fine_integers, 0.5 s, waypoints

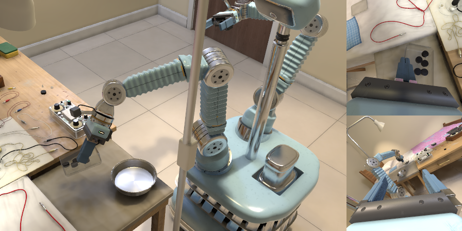R 315 -61 889, -6 100 -7, 92 3 -39, 94. L 173 679 726, -4 60 -80, 88 -36 -31, 0. Camera -572 1119 1568, 52 -59 -62, -71 -70 7
31467,-6124,88897,-13971,-9879,-8454,9400,17332,67893,72617,-21725,-13195,-3873,7

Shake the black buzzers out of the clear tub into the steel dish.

31455,-6150,88905,-13965,-9880,-8467,9400,11149,63795,74649,-23673,-9256,-1172,0
